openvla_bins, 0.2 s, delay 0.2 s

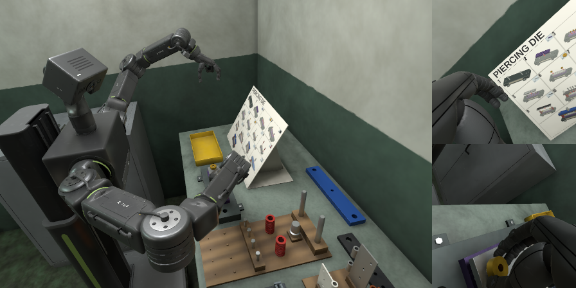R 17 165 865, 20 75 63, -65 -38 66, 19, tips 12 23 105, 20 54 105, 5 55 105, -8 36 47, -19 35 43. L -30 -291 1096, 9 84 54, -98 17 -11, 65, tips 13 0 104, 20 -78 105, 5 -78 105, -8 -34 56, -18 -33 50. Base. Camera 680, -9 -84 -54

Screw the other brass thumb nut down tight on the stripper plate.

128 128 128 134 187 165 12 129 131 127 127 126 127 128 127 127 128 128 128 128 128 128 128 128 128 128 128 128 206 128 128 128 128 128 128 128 128 128 128 128 128 128 128 128 128 128 128
